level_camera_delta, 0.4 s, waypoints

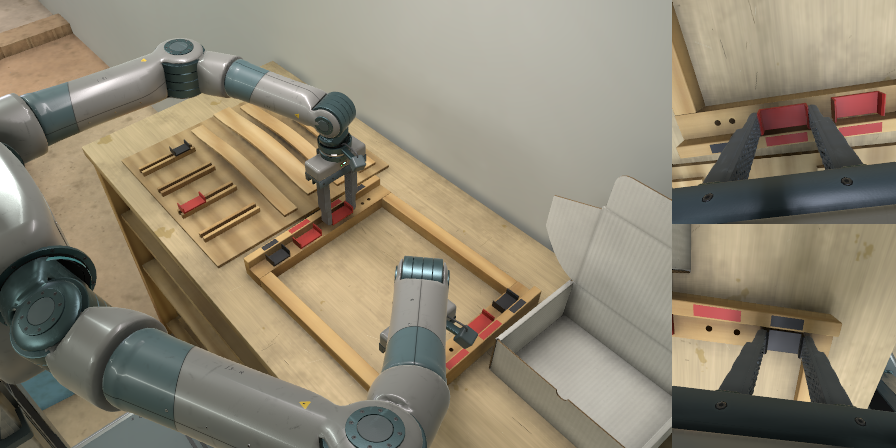R 90 979 578, 0 100 0, -76 0 -65, 44. L -41 978 994, 0 100 0, -76 0 -65, 59. Base. Camera 1033, -3 72 70, 100 5 0

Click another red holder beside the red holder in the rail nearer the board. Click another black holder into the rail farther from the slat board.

R500516500500500500490 L500516500500500500490 B500500500
